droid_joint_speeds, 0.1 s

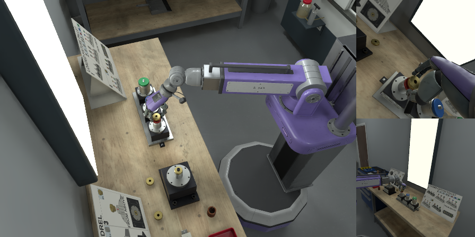R joints 17 91 48 17 -58 -32, 659 -125 999, -1 -2 -100, 99 16 -2, 40, tips 16 20 121, 24 75 123, 7 75 123, -8 30 73, -18 31 66. Torso joints 697. Base. Camera 767 658 2092, -15 -56 -82, -97 26 0

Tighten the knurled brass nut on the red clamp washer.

[0.18, 0.00, 0.202, 0.69, -1.19, -2.05, 0.57, 0.000, 0.000, 0.000, 0.000, 0.000, 0.000, 0.000, 0.000, 0.000, 0.002, 0.004, 0.011, -0.001, 0.001, 0.012, 0.000, 0.000, 0.000, 0.00]
